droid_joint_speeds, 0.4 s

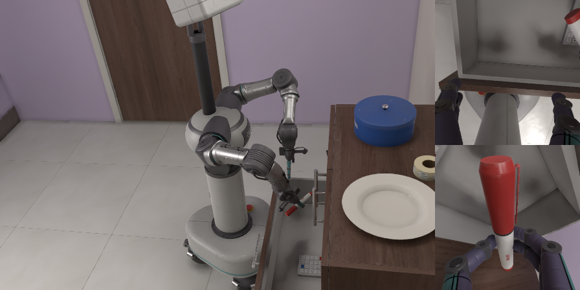R joints 115 32 16 116 -56 8 -109, 316 -131 220, 25 50 -83, -80 59 12, 12, tips 0 -14 96, 8 9 97, -8 8 97. L joints 112 5 59 105 106 58 -1, 276 -7 290, 0 0 -100, 0 -100 0, 83, tips 0 50 96, 8 -49 97, -8 -49 97. Torso joints 21. Camera 469 -1485 1485, -25 78 -57, 97 22 -13

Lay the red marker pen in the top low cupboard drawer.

[-0.81, -0.75, -0.07, -0.84, 0.19, 0.25, -0.05, 1.00, 0.000, -0.007, 0.003, 0.000, 0.005, 0.000, 0.000, 0.002, 0.000, 0.00, 0.00, 0.00, 0.00, 0.00, 0.00, 0.00, 0.00, 0.000, 0.000, 0.000, 0.000, 0.000, 0.000, 0.000, 0.000, 0.000, 0.000]
